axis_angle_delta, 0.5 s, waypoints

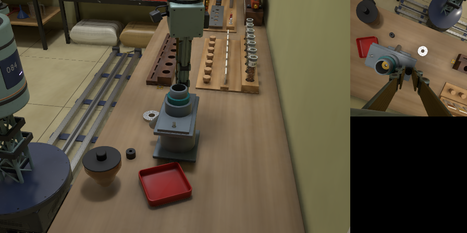R 829 -238 158, -1 0 -100, -25 97 0, 24. Camera 940 -1075 637, -13 81 -57, 99 16 1

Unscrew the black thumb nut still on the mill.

position: 0.1 0.0 0.0; rotation: 0.01 0.00 1.00 47.8; gripper: 0.0
